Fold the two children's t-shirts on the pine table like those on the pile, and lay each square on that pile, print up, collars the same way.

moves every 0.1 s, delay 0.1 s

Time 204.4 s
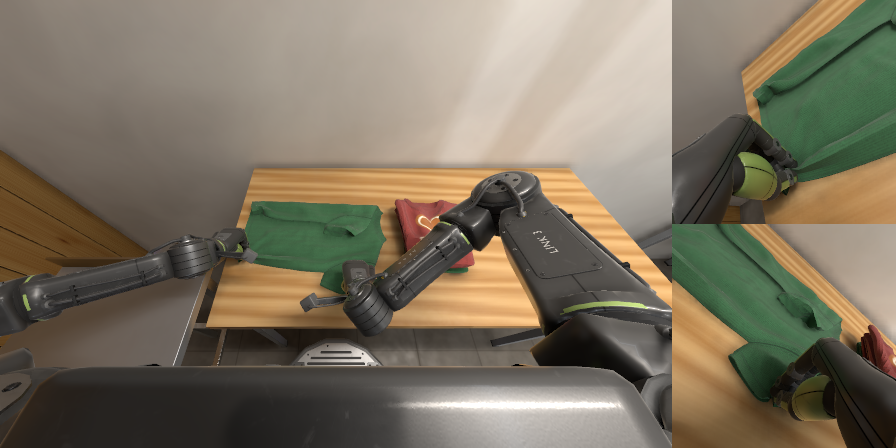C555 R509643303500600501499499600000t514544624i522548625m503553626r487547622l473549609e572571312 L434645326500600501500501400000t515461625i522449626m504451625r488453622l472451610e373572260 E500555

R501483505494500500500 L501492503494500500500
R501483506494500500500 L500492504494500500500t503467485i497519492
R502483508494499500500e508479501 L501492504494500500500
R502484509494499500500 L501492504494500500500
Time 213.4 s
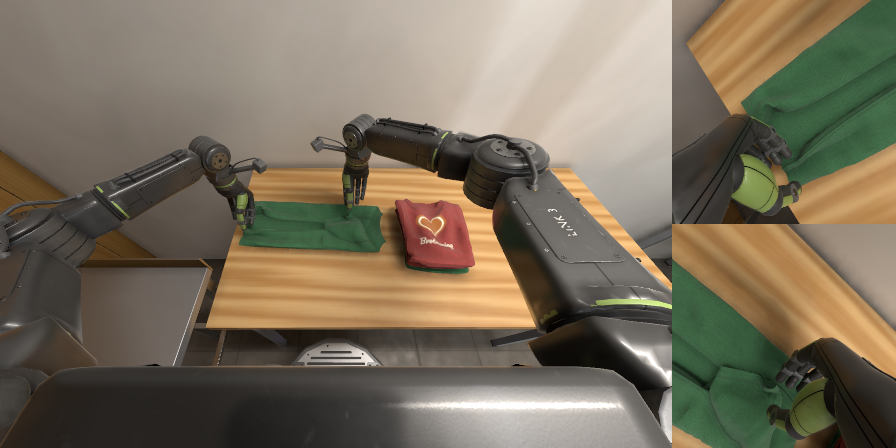C555 R510628362500583445499555583028t515525624i521568625m504569625r487569621l473571609e565558315 L434633345501581441500441419028t515475624i521432625m504432625r487431621l472429609e390570290 E500555

R501487494510500501500 L501488496512500500500
R501488494509500501500 L501488495512500500500
R501491494508500500500 L501489495509500500500
R501493495506500500500 L501492496506500500500
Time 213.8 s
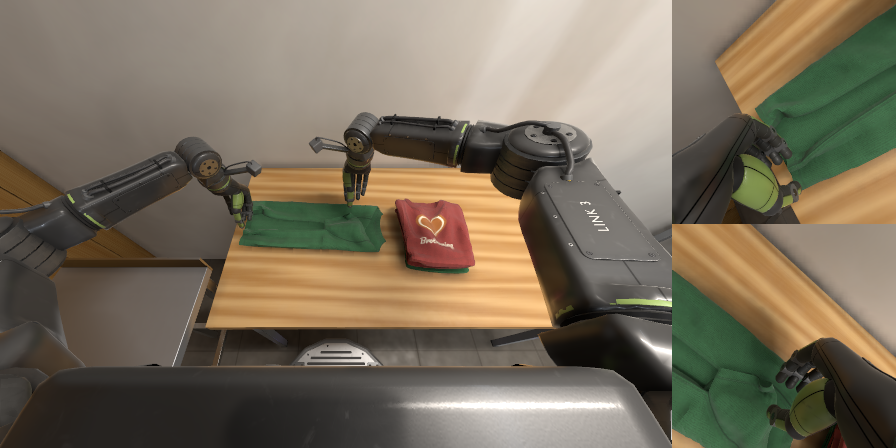C555 R510623361500591459499541591028t515525624i521568625m504569625r487569621l473571609e573551314 L434628344501591458500458409028t515475624i521432625m504432625r487431621l472429609e383568283 E500555

L502496498504500500500
hold
L501499499
hold
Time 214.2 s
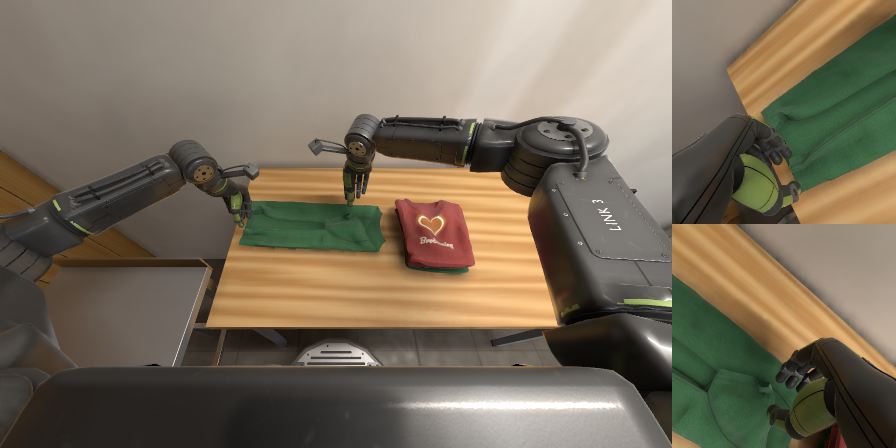C555 R510622360500593463499537593028t515525624i521568625m504569625r487569621l473571609e574550314 L435626344501593463500463407028t515475624i521432625m504432625r487431621l472429609e382568282 E500555

hold
hold
B502502501
B508510505
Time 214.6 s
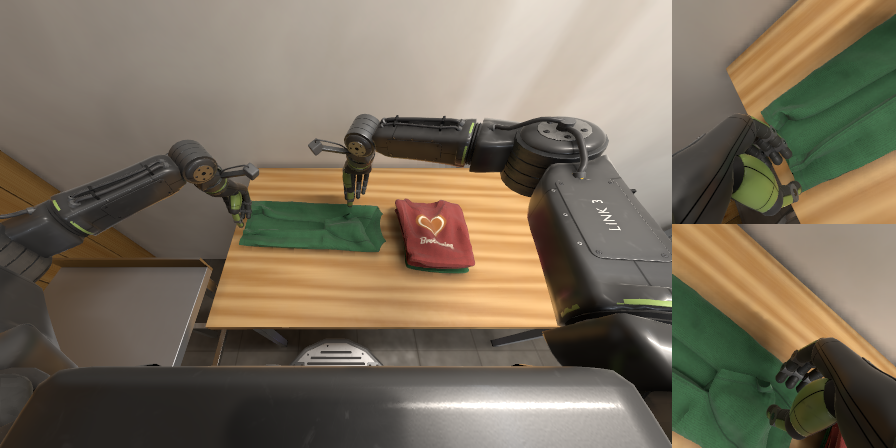C555 R510622360500593463499537593028t515525624i521568625m504569625r487569621l473571609e574550314 L435626344501593462500462407028t515475624i521432625m504432625r487431621l472429609e382568282 E500555

B515518509
B516519509
B510512505
L500499498
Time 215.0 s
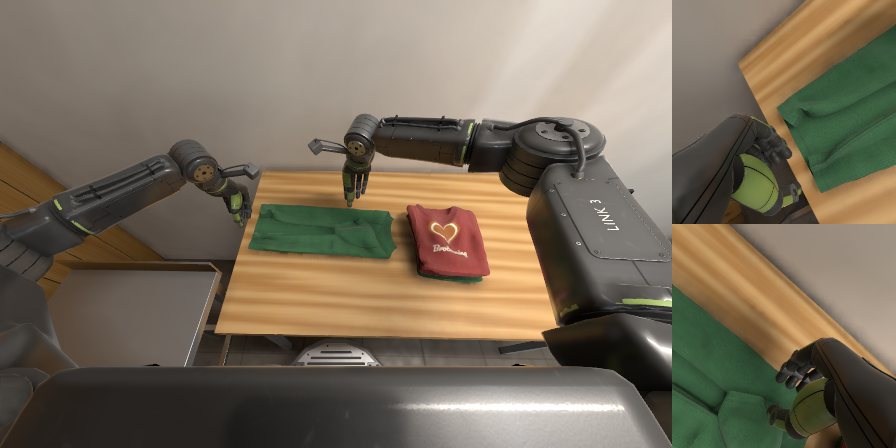C555 R511622360500592462499538592028t515525624i521568625m504569625r487569621l473571609e575550312 L435627343501592462500462408028t515475624i521432625m504432625r487431621l472429609e384568281 E500555

hold
hold
hold
hold
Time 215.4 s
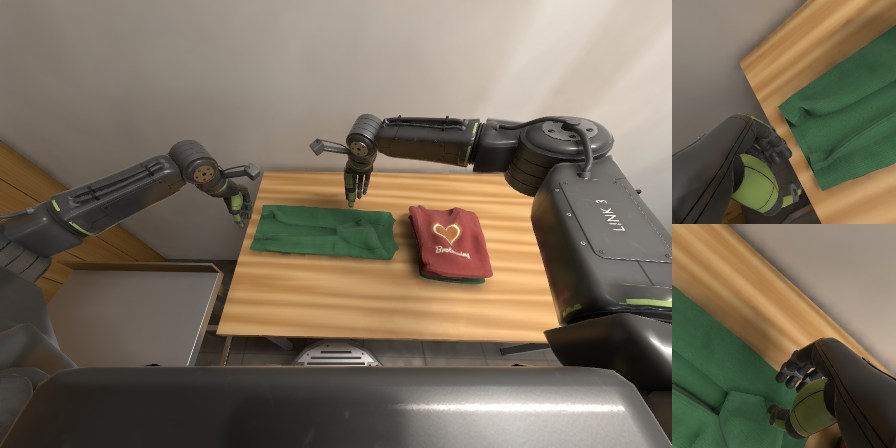C555 R510621360499593463499537593028t515525624i521568625m504569625r487569621l473571609e573550315 L434626344500593463500463407028t515475624i521432625m504432625r487431621l472429609e381568283 E500555

hold
hold
hold
hold
